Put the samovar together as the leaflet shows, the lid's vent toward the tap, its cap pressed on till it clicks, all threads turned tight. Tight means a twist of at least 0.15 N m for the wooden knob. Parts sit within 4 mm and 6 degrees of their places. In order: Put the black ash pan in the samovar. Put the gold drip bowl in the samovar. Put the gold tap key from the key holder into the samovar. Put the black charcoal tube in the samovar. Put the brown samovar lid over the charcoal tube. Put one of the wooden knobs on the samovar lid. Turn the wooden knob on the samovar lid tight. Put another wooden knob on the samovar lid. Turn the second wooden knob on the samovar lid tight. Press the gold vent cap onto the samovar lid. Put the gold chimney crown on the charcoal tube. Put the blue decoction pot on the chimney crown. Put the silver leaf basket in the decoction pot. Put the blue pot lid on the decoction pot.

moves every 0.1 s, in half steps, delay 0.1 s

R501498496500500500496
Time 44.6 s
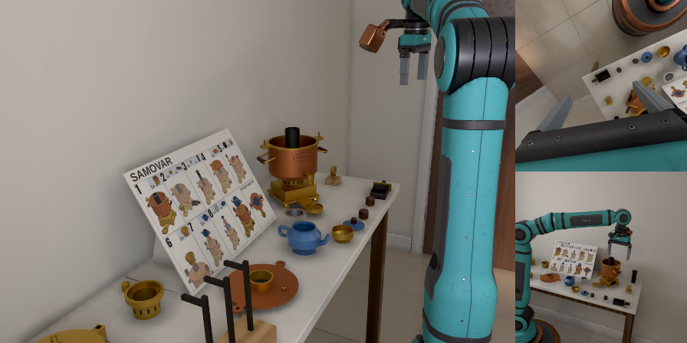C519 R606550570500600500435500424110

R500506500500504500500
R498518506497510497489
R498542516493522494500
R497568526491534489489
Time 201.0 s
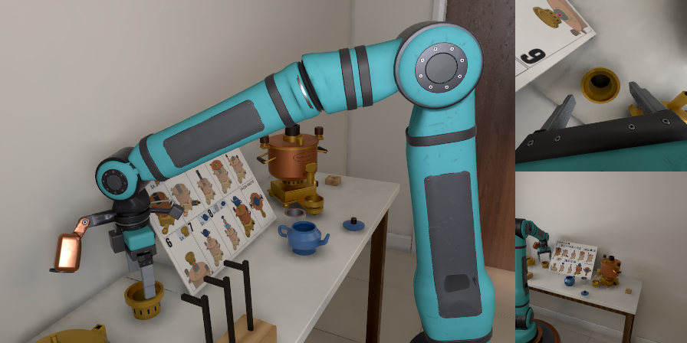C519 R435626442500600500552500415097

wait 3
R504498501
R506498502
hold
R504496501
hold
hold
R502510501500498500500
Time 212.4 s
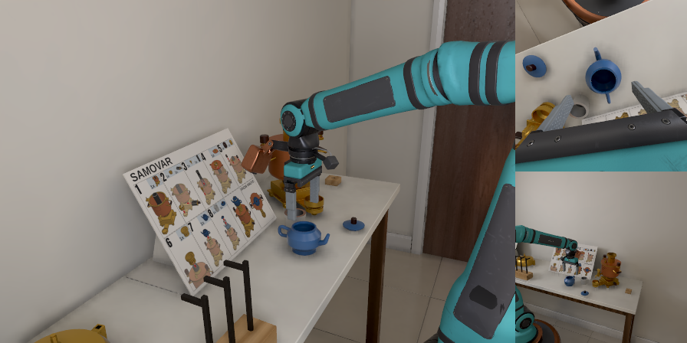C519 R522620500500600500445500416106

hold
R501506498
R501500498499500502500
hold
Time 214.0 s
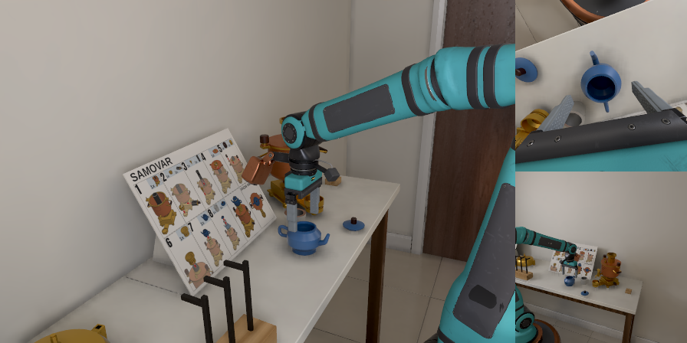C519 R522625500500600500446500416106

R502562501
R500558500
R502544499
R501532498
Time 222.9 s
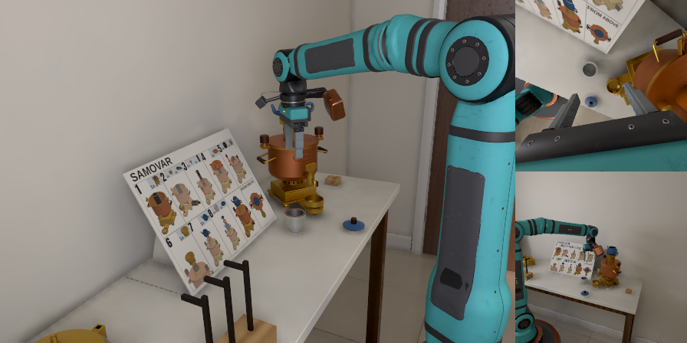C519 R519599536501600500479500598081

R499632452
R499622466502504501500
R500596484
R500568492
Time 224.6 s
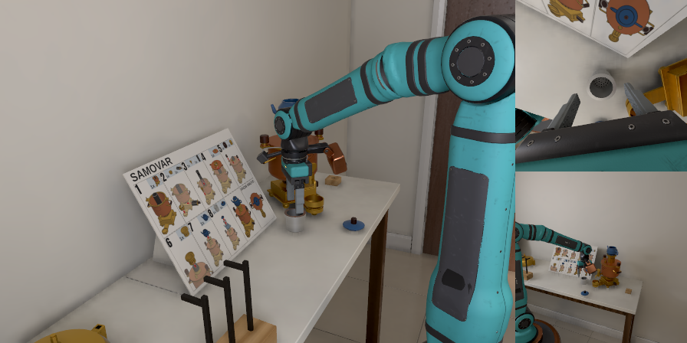C519 R518625529500600500481500598081

hold
R500514500
R500530500498500501500
R500540500
R502536499
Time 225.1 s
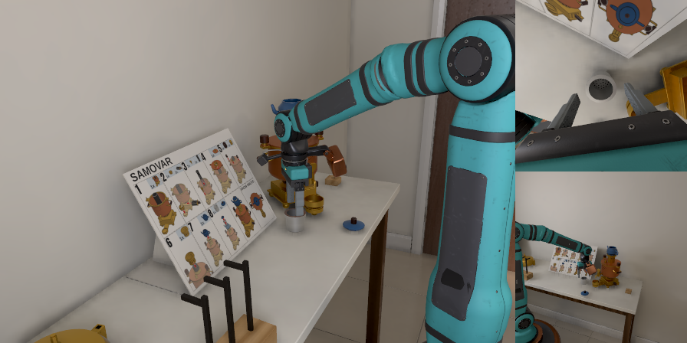C519 R518630530500600499481501598081

R502522499
hold
hold
R501498498502500501475
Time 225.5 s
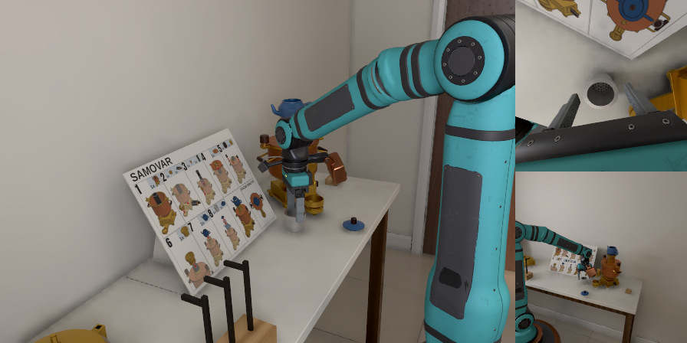C519 R519632530500600499481501598081

hold
hold
R501498498500500500500
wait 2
R500478500500500500505
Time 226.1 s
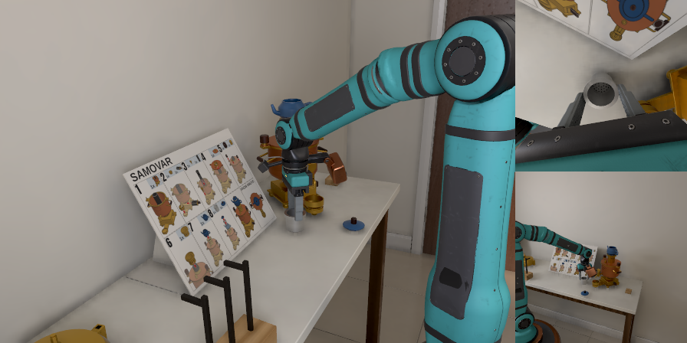C519 R519632530500600500481500598059

R502456501500498500500
R508422508500488500500
R518396517500474500500
R528374533500456500500
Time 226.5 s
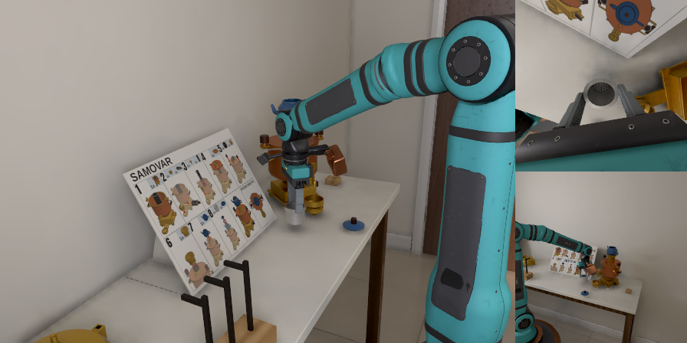C519 R519623531500600500476500597058

R536360543500442500500
R541354549500434500500
R542352551500432500500
R544350552500430500500
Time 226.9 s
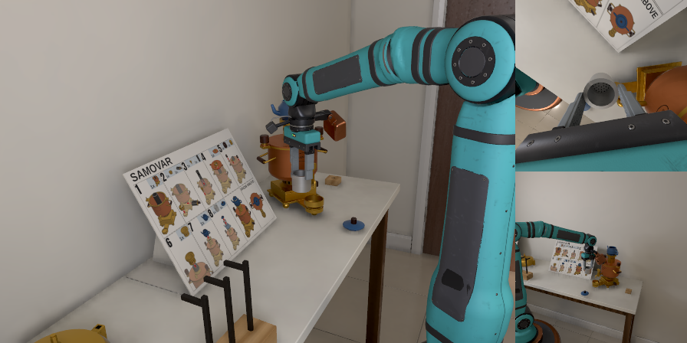C519 R525600538500600499444500583058

R544350552500430500500
R544350552502430501500
R541352553502430501500
R536354558502428499500
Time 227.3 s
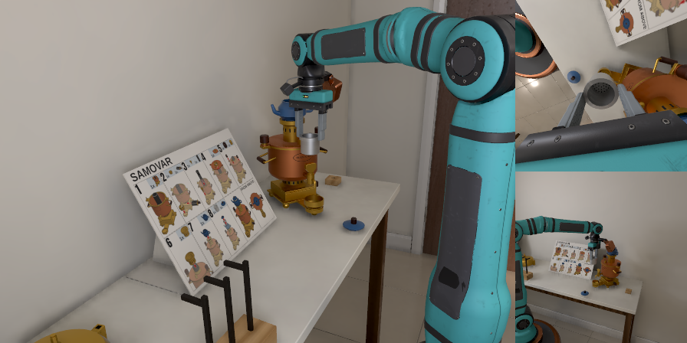C519 R533573548499600500414500551058

R527356568501424498500
R506366583501420498500
R485382598500416500500
R457410612500418500500
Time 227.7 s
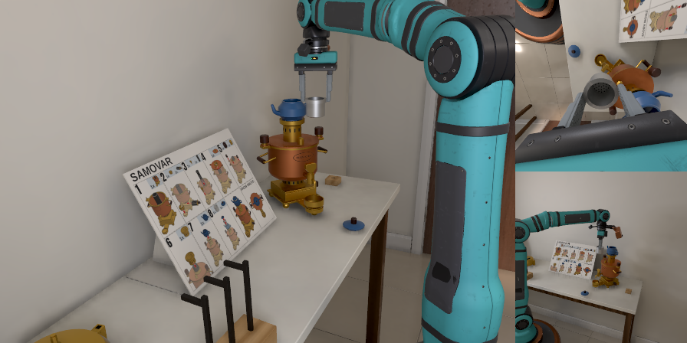C519 R534551562500600500400500508058

R436436619500422500500
R425464614500432500500
R430486597500442500500
R451510565500462500500
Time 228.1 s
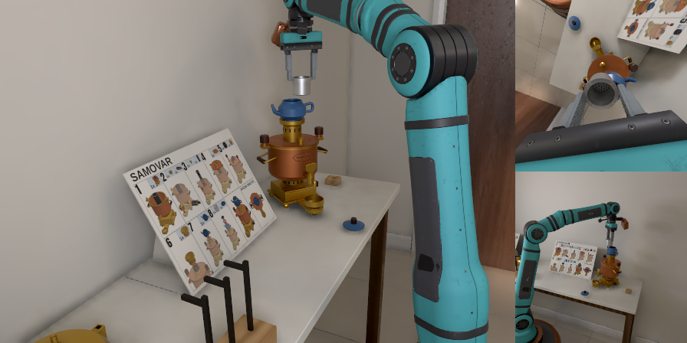C519 R524545579501600500404501473058

R472524534500478500500
R489524511
hold
R498506499
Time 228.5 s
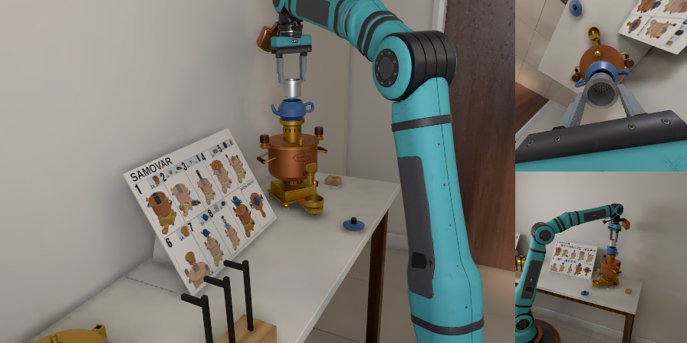C519 R521549583501600500407501464058

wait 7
R501496496
hold
hold
R500502494501500502500
R499508496
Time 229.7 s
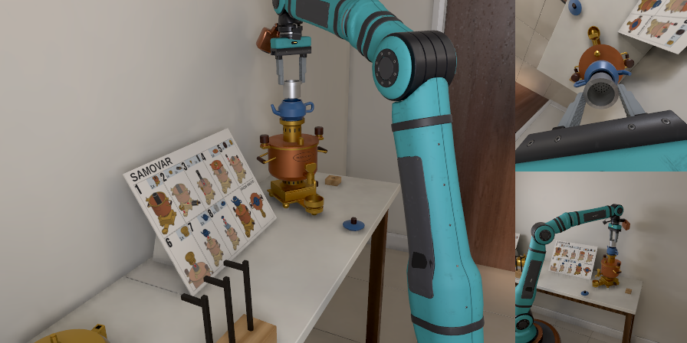C519 R521549583501600500407501464058

R499512496
R499518496
R501526496
R501534496
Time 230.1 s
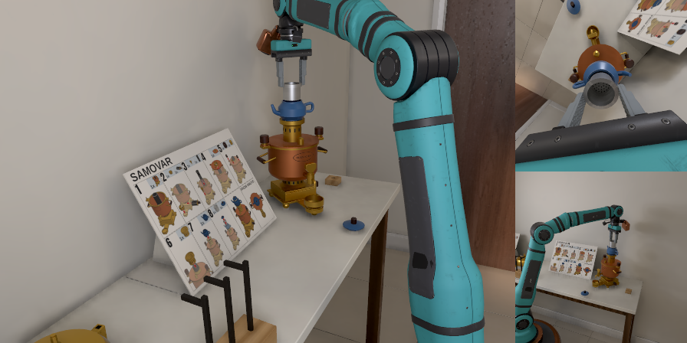C519 R521552583500600500407500464058

R501538498
R501540498
R499534496
R501526496
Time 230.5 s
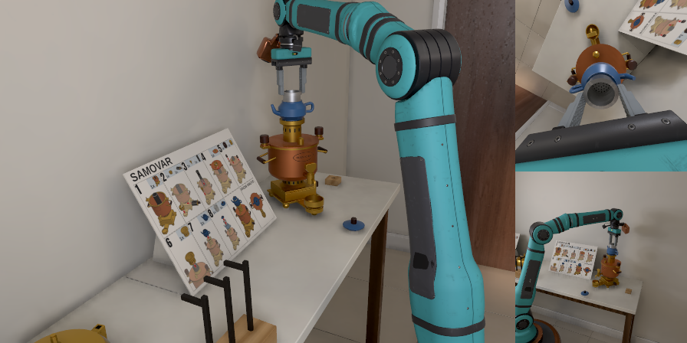C519 R521560583500600500407500464058

hold
hold
hold
hold
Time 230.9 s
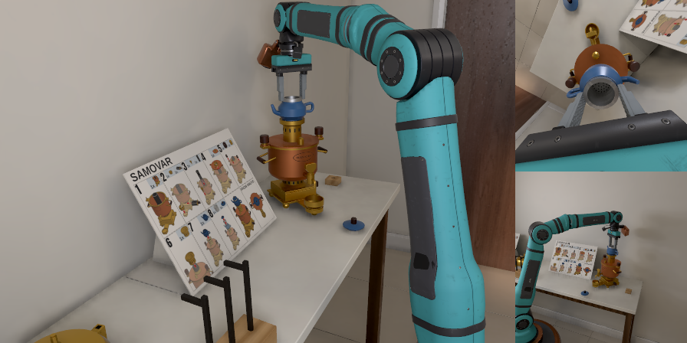C519 R521562583500600500407500464058

R499498498500500500514
hold
hold
hold
R501496496
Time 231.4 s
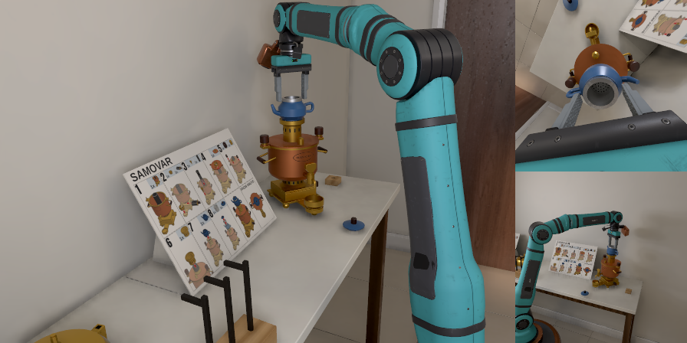C519 R521562583500600500407500464072

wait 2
R501478496
R504464493500500500496
R518456472500504500500
R536468444500508500496
R560490411500514500500
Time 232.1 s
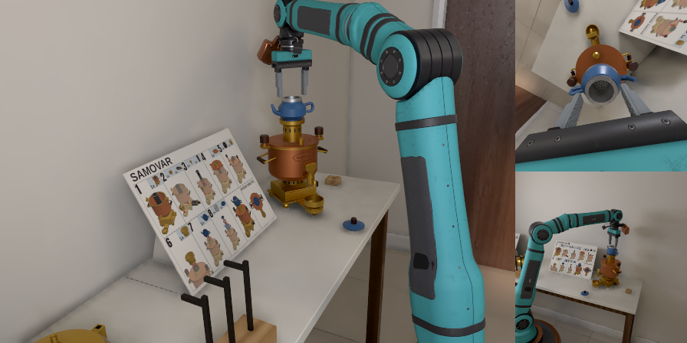C519 R522557581500600500406500465064

R575514388500518500496
R581538379500520500500
R581556379500520500496
R577574386500518500500
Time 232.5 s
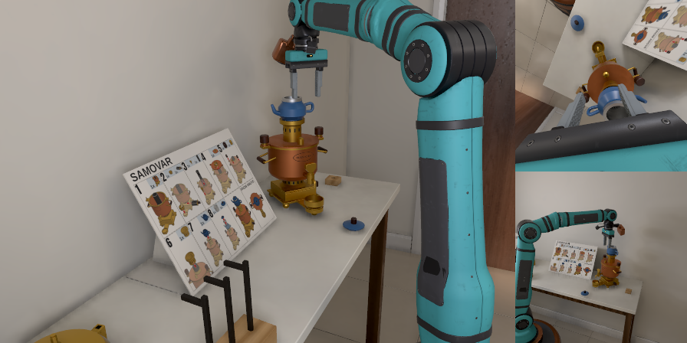C519 R534560564499600500403499474056

R573586392501518498496
R569596399501516498500
R566604402501516498496
R560612409500514500500
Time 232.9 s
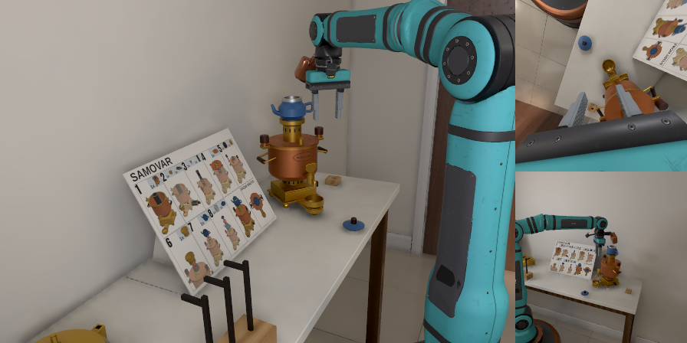C519 R547576545500600500401500485048

R557618414500514500496
R553624421500512500500
R546630430500510500496
R536638446500508500500
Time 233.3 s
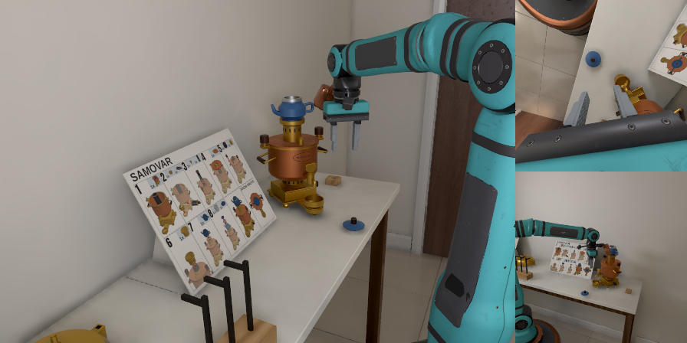C519 R556597532500600500400500492040

R525642463500506500495
R514640479
R507630489
R504602495
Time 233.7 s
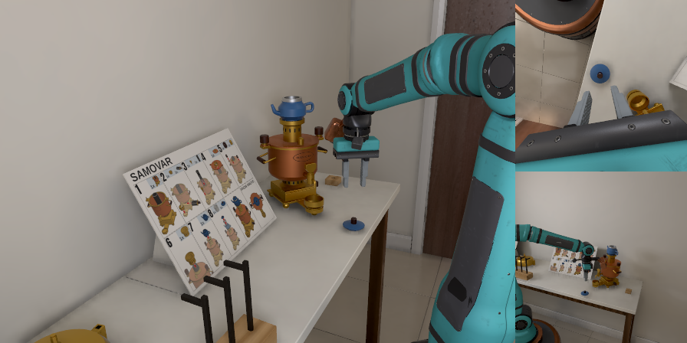C519 R559617528499600500400499495035

R501572496
R501540498
hold
R500504500
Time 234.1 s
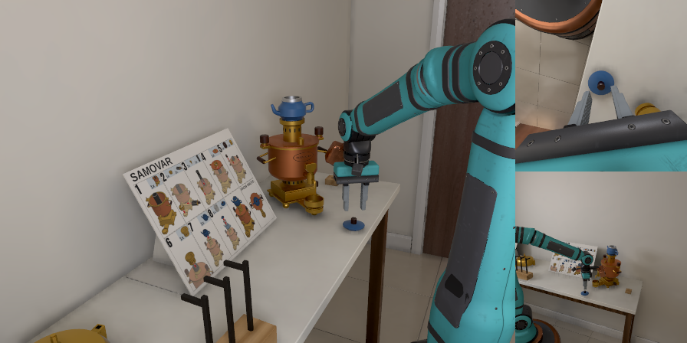C519 R559630527500600500400500495035

hold
R501498498
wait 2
R501510498
R501522498501500498500
R502534501
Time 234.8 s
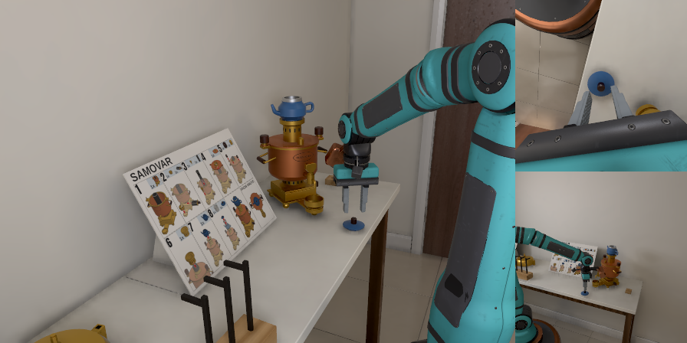C519 R559631528500600500400500495035

R502538501
R500534500
R501526498
R501516498
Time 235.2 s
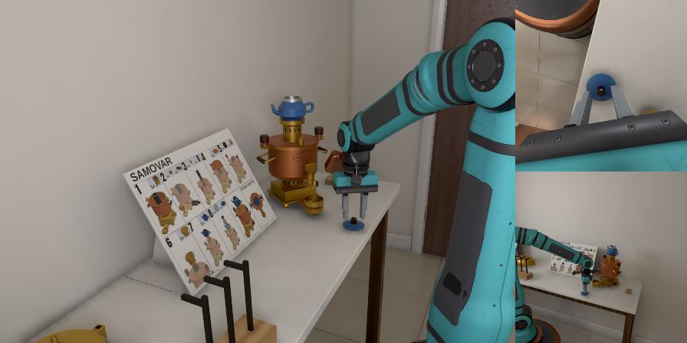C519 R559637528500600500400500495035

hold
hold
R501498498500500500464
hold
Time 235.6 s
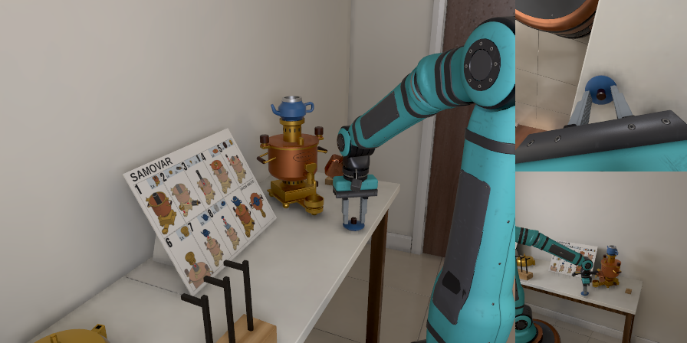C519 R559639528500600500400500495035

hold
hold
hold
hold
R501480498502500501505
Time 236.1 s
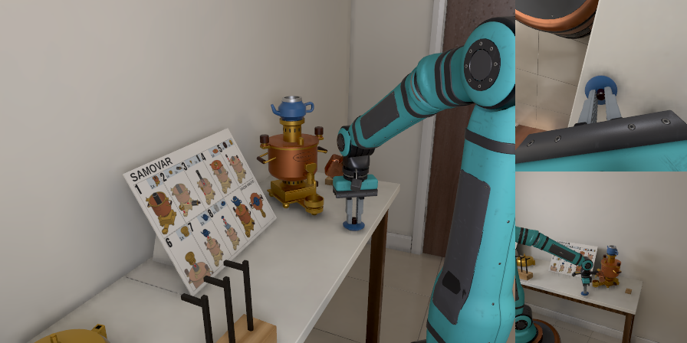C519 R559639528500600500400500495014

R501458498
R501422498
R501394498
R501368498
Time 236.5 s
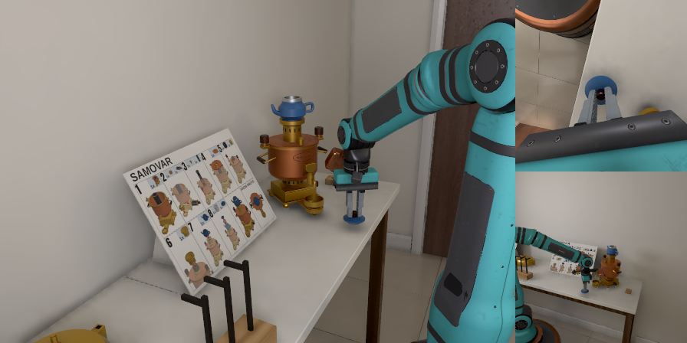C519 R559626528500600501400500495014

R498354499
R494348507498498499500
R488346515498496499500
R477350531498494499500
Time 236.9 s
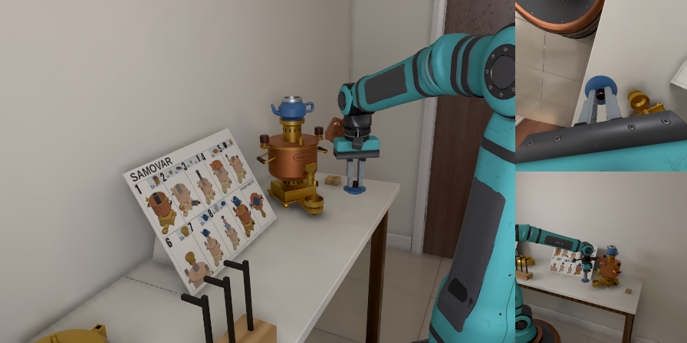C519 R558602529500600500400500494014

R469356545500492500500
R459364559500490500500
R454370568500488500500
R448376577500488500500
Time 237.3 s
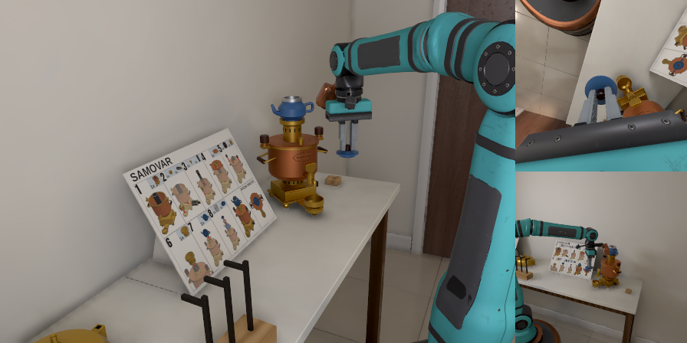C519 R551580539501600500401501488014

R442380582500486500500
R438388589500486500500
R435396594499484502500
R429408601499484502500
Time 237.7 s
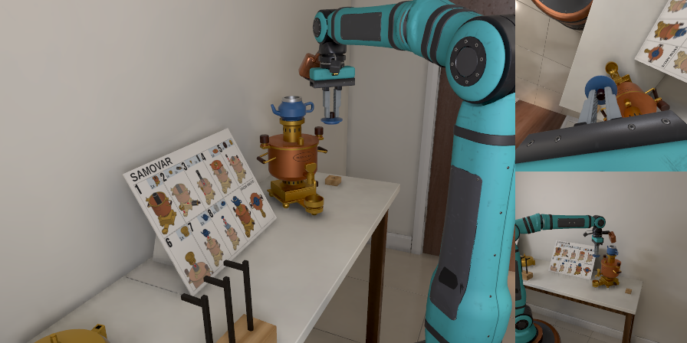C519 R541562553500600500402501480014

R425418608500482500500
R419432614500482500500
R418446618500480500500
R422466611500482500500
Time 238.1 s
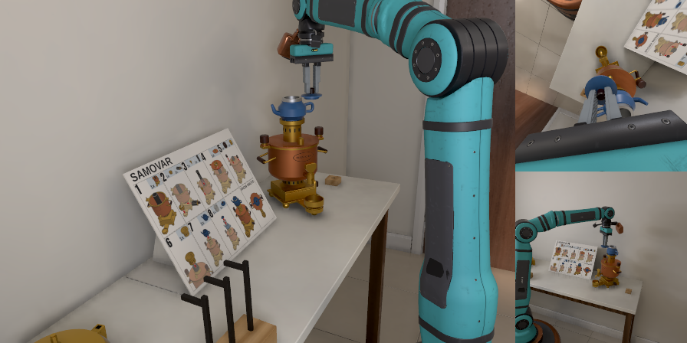C519 R530551569501600500404501471014

R432484597500484500500
R453508566500488500500
R474522534
R490524512
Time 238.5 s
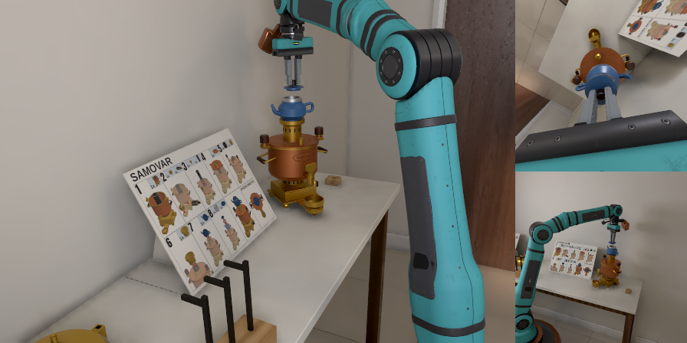C519 R521552583501600500407501464014

hold
hold
hold
R501500498
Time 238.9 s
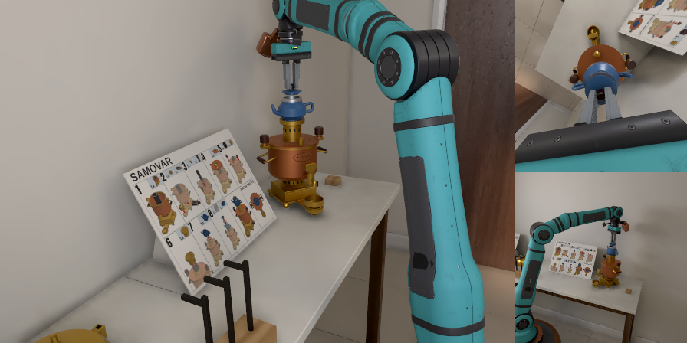C519 R521553583501600500407501464014

hold
R501498496
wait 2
R501502496
R501506498
